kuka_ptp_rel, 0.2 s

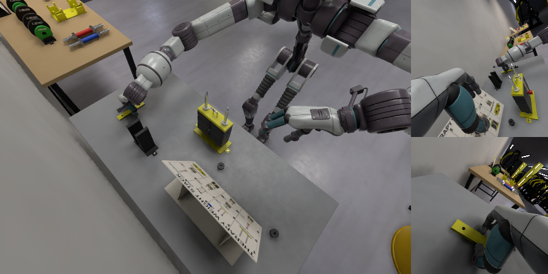R joints 89 35 -62 60 30 -100 109, 884 -461 -1, 0 -1 -100, -2 -100 1, 11, tips 24 35 133, 26 80 135, 9 54 87. L joints 146 71 -109 109 120 -42 -23, 706 258 384, 18 -25 -95, -58 76 -30, 66, tips 22 -15 153, 30 -101 154, 5 -102 155. Torso joints 437. Base. Camera 1088 295 881, -38 -33 -87, -70 72 3

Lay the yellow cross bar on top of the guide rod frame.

R: PTP_REL {A1 0.28, A2 0.25, A3 0.27, A4 0.81, A5 0.01, A6 -0.84, A7 -0.10}
R: GRIP(0.0)
R: SET_middle({middle_x -0.2, middle_y 0.3, middle_z -2.5})
L: PTP_REL {A1 0.07, A2 0.15, A3 0.01, A4 0.15, A5 -0.04, A6 -0.03, A7 0.04}
